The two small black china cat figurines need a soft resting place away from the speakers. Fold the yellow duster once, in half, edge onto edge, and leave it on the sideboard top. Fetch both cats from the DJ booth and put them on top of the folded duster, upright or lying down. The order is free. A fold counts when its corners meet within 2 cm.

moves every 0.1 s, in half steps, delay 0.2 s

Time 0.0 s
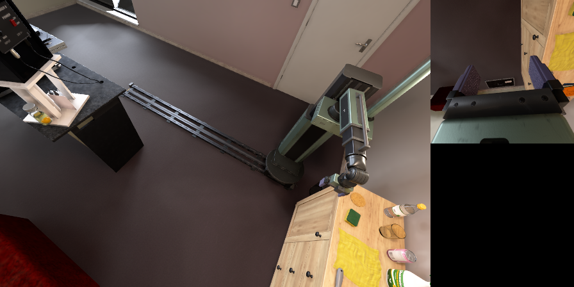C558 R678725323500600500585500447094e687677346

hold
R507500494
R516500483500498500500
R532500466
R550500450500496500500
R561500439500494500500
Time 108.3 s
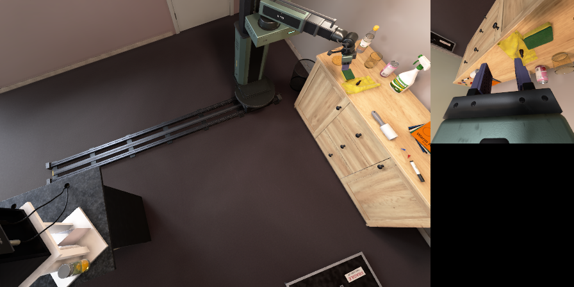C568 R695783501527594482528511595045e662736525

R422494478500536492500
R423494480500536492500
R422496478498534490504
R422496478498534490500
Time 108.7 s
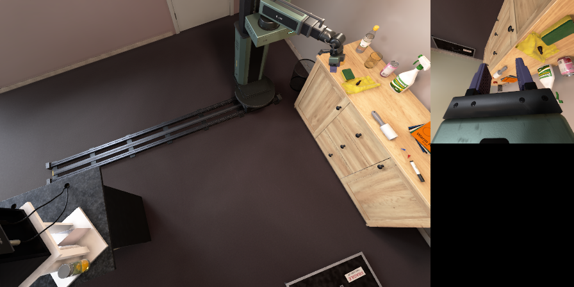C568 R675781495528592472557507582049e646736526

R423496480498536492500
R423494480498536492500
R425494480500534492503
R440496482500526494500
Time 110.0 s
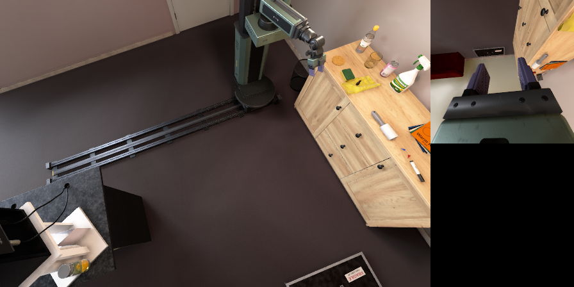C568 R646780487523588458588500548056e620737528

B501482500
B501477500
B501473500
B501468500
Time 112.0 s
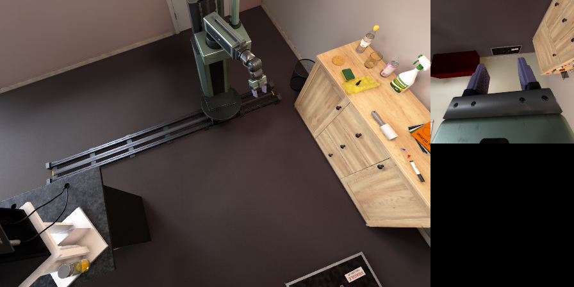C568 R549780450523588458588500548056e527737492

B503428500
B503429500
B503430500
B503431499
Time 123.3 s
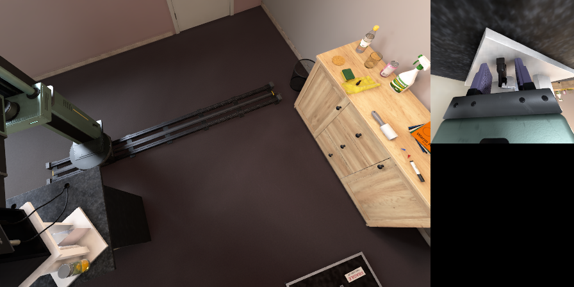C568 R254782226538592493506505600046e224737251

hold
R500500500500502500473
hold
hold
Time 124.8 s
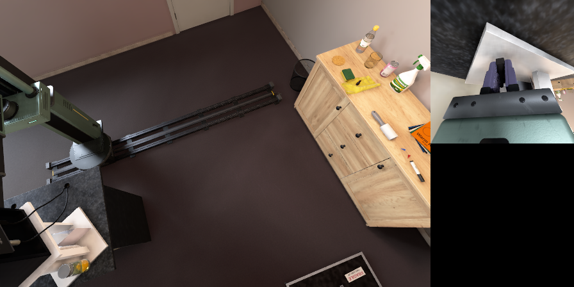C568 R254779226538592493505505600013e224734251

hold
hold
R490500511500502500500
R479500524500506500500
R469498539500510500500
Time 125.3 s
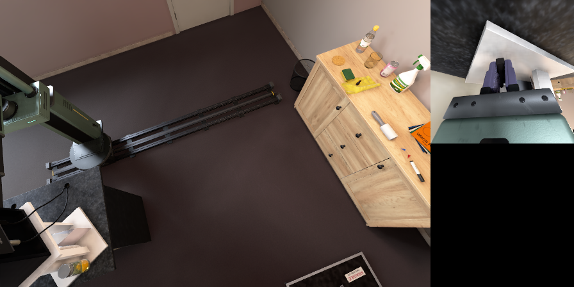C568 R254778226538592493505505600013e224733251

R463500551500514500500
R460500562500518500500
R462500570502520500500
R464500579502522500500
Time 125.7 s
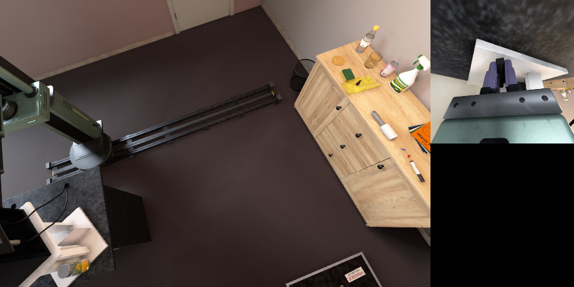C568 R248778234538592490513506599013e218733261

R467500589502522500500
R468500593502524500500
R470500592502524500500
R470500592502524500500
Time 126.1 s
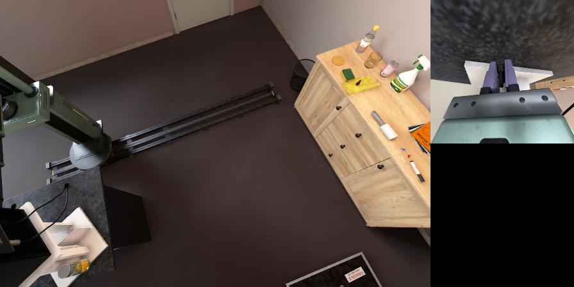C568 R239778251536592485529505595013e210733281

R468500593502524500500
R469500590502524500500
R469500590502524500500
R470500592502522500500
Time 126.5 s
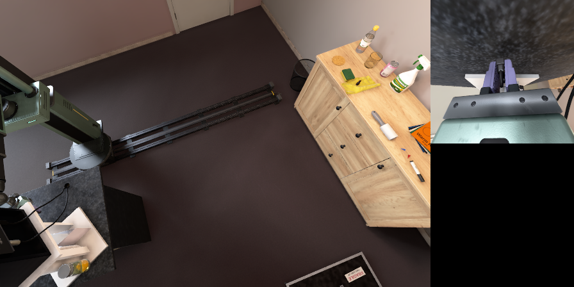C568 R233778270534592479545504589013e204733304

R468500593502522500500
R467500591502524500500
R467500591502524500500
R470500592502524500500
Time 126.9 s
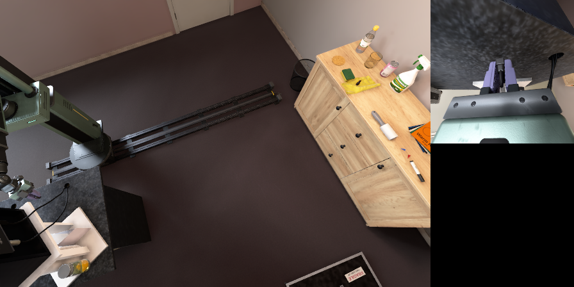C568 R226778290530592474561502579013e198733327

R469500590502524500500
R470500586502522500500
R472500577502520500500
R480500559502514500500
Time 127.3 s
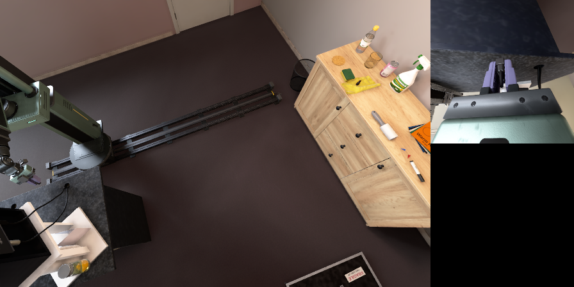C568 R218778313525592469577501564013e191733349

R488500536502510500500
R496500516
hold
hold
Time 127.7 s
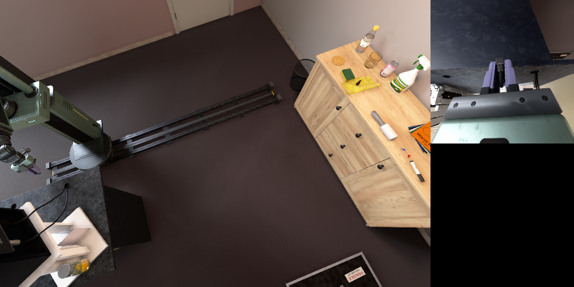C568 R213778327521592467584500555013e187733362

R500500500
B499503500
B499508500
B500513500
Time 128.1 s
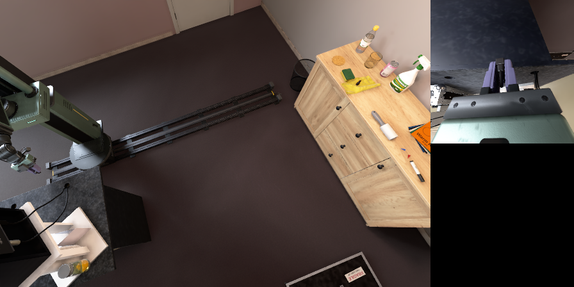C568 R213778327521592467584500554013e187733363

B499518500
B499523501
B499528501
B498533500
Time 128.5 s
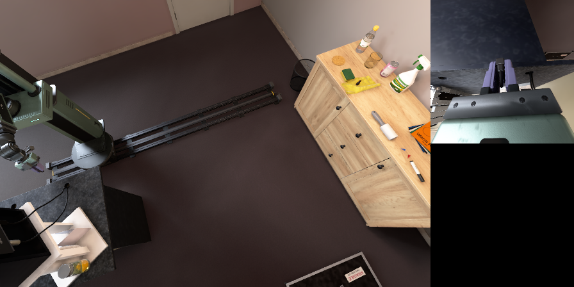C568 R218778329521592467584500554013e192733365

B498538500
B498542501
B498546501
B498550501
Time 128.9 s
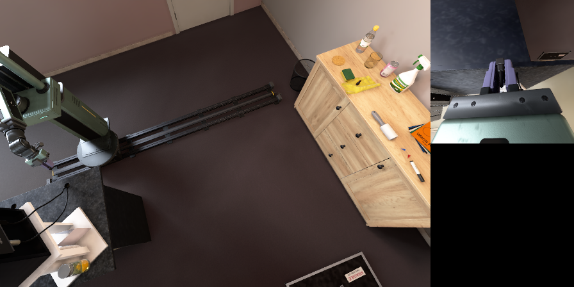C568 R234778335521592467584500555013e206733370

B498553501
B498557501
B497560501
B497562501
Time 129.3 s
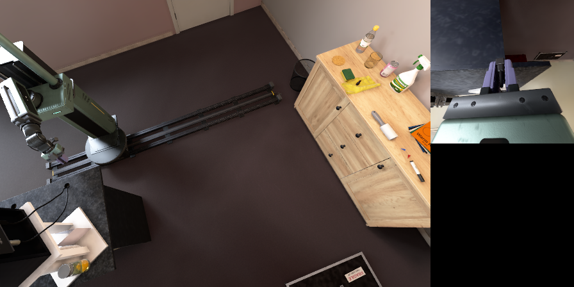C568 R256778344521592467584500555013e227733378

B498565501
B497567501
B497569501
B498570501
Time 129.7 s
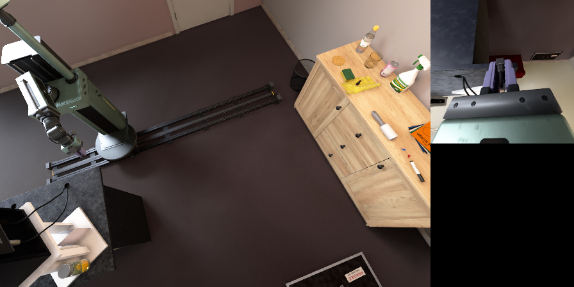C568 R279778353522592467583500555013e253733388

B497571501
B497572502
B498572502
B498572501
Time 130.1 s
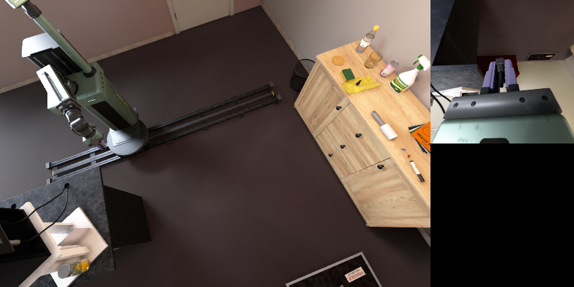C568 R313778366522592468583500555013e282733400

B497572501
B497570501
B498569501
B498567501
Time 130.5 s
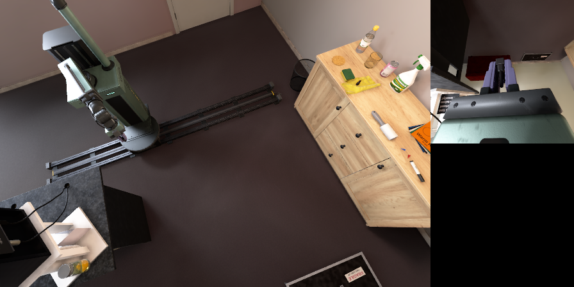C568 R344778378522592468583500556013e313733412

B498566501
B499563501
B499560501
B498557501
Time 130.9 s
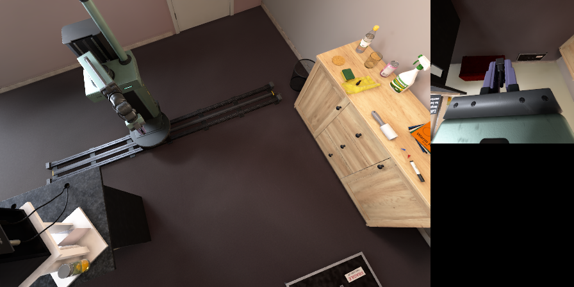C568 R372778389522592468583500556013e342733423

B498554501
B499550501
B499546501
B499542501
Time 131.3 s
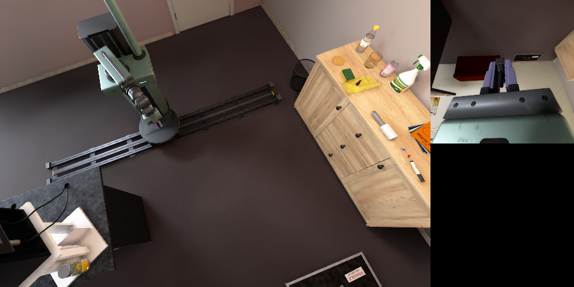C568 R396778398522592468583500556013e366733432

B499538501
B499534500
B500529500
B499523500
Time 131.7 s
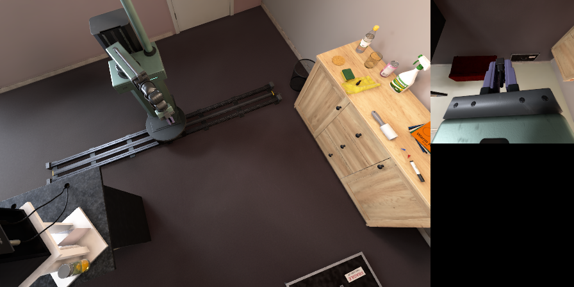C568 R413778405522592468583500556013e385733439

B499518501
B500513501
B500508500
B500504500
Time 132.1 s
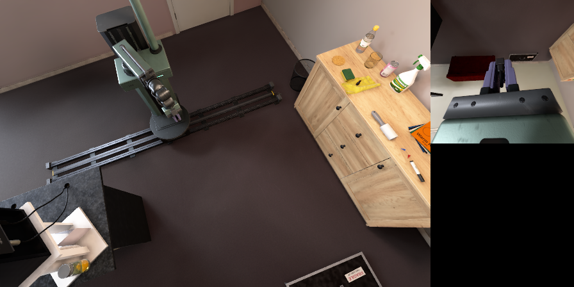C568 R423778409522592468582500557013e395733443

B500503500
B500507500
B500512499
B500518499
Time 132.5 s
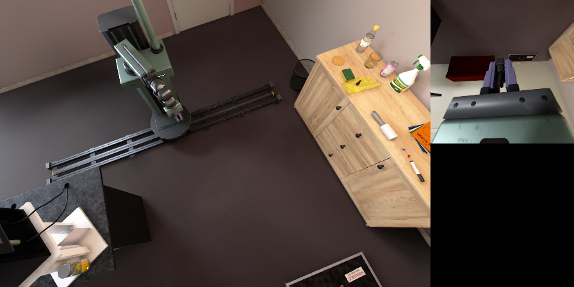C568 R424778409522592468582500557013e397733444

B499523500
B499528500
B500532500
B499537499
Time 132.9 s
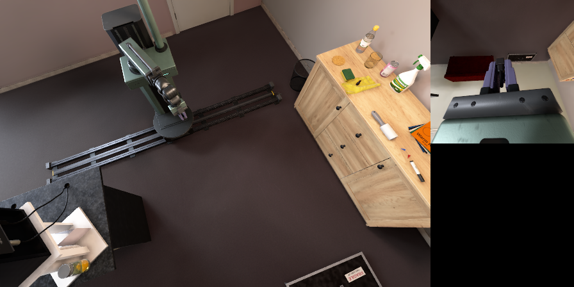C568 R432778412522592468582500557013e404733447

B499541499
B499545499
B498549500
B499553499
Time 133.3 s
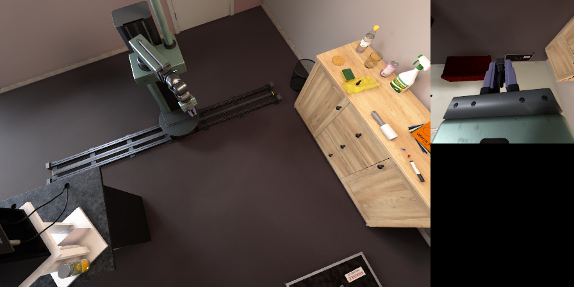C568 R446778417522592468583500556013e419733452

B499556499
B498559499
B499562499
B499565499
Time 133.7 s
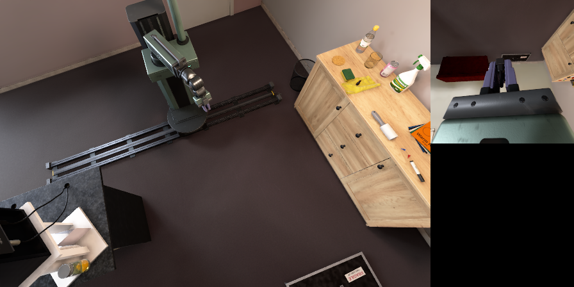C568 R471778427522592468583500556013e441733460

B498567499
B498568499
B498569499
B498571499
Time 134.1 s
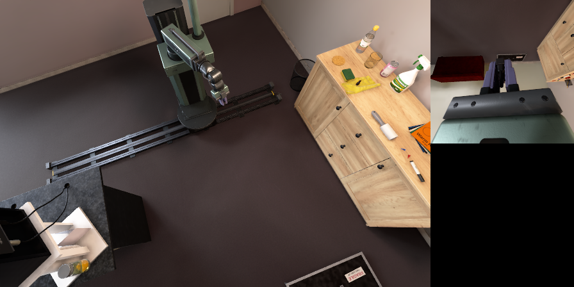C568 R498778437522592468583500556013e468733470

B497572499
B497572499
B498572499
B498572499
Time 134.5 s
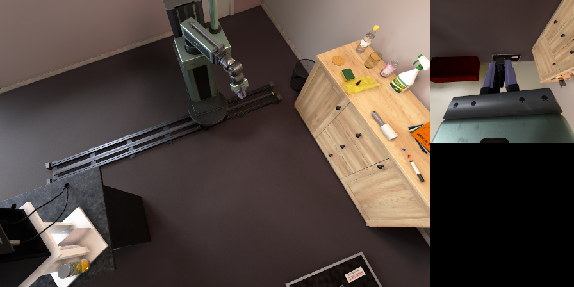C568 R527778448522592468583500556013e497733482

B498571499
B497570499
B497569499
B498568499
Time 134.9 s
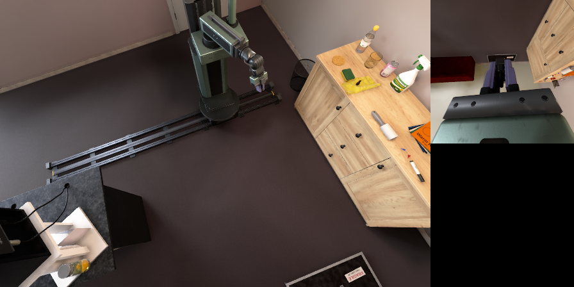C568 R554778458522592468583500555013e527733493

B498565499
B498563499
B497560499
B497557499
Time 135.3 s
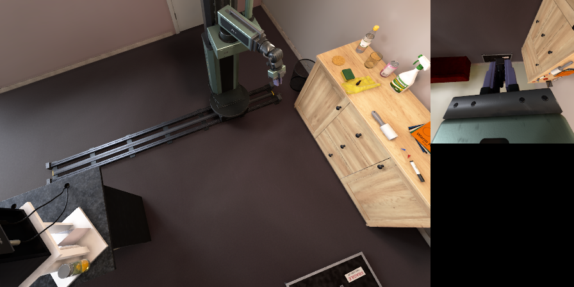C568 R585778470522592467583500555013e555733504

B498553499
B498550499
B499546499
B499542499
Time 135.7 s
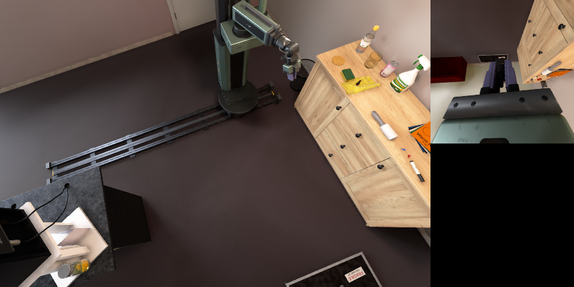C568 R608778479521592467584500555013e579733513

B498538500
B498533500
B499529499
B499524499
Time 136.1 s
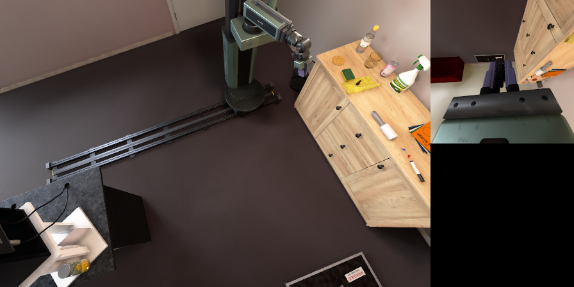C568 R623778484521592467584500555013e597733520

B499519500
B499514500
B499509500
hold
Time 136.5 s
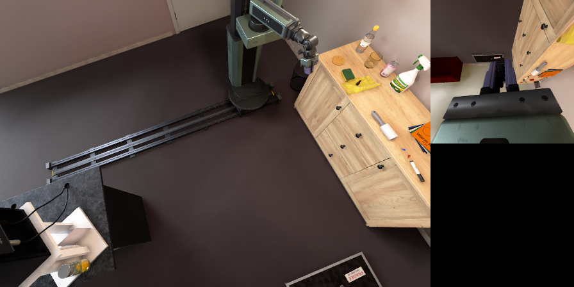C568 R634778489521592467584500555013e607733524

hold
hold
hold
hold
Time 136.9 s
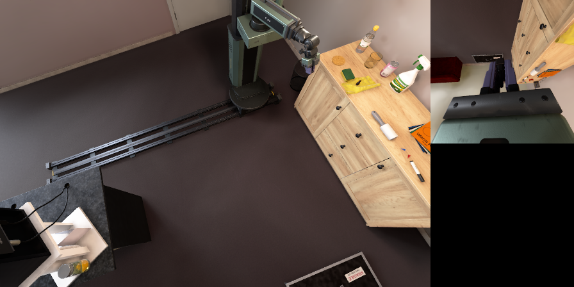C568 R635778489521592467584500555013e610733525

hold
R515500502
R536500505
R562500507
R583500510
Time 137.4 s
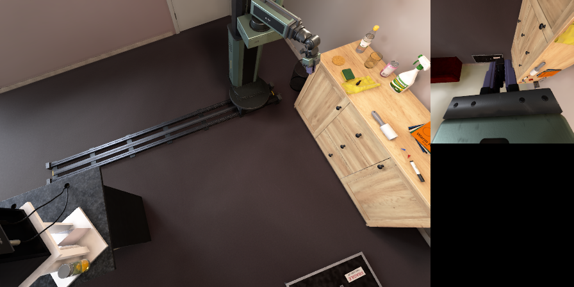C568 R638778489521592467584500554013e611733525

R596500513
R600500514
R603500515
R605500515
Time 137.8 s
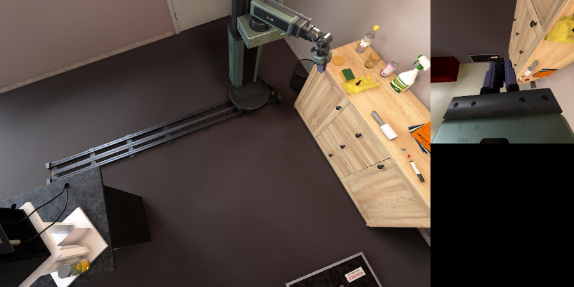C568 R657778492521592467584500554013e626733525

R604500513
R604500513
R605500515
R605500515
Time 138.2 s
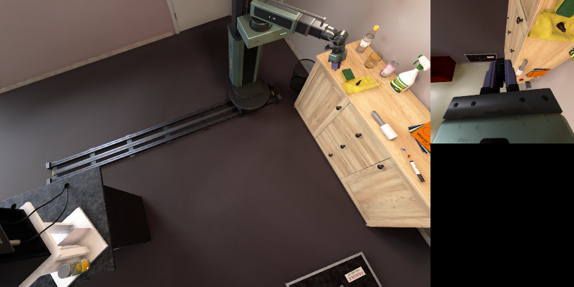C568 R680778495521592467584500554013e646733525

R604500513
R604500513
R604500513
R604500513
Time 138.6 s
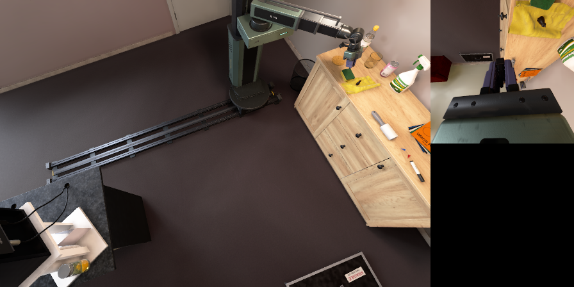C568 R703778498521592467584500554013e668733526

R603500515
R603500515
R602500513
R602500513500500500500
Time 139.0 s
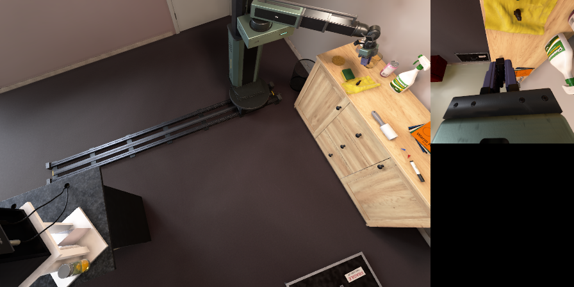C568 R727778502521592467584500554013e691733527

R598500512
R589500510
R566500508
R543500506
